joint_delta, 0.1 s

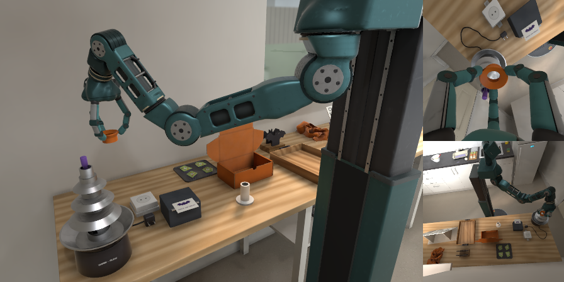R joints 31 64 82 -20 -109 -163, 541 -315 1148, 0 0 -100, -49 87 0, 48, tips 0 -32 152, 28 16 152, -29 17 152. Torso joints 665. Base. Camera 548 474 1387, -35 -86 -36, -92 39 -3

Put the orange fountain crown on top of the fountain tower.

R461552432512519504486t500513496i483491493m517491494 B500500500
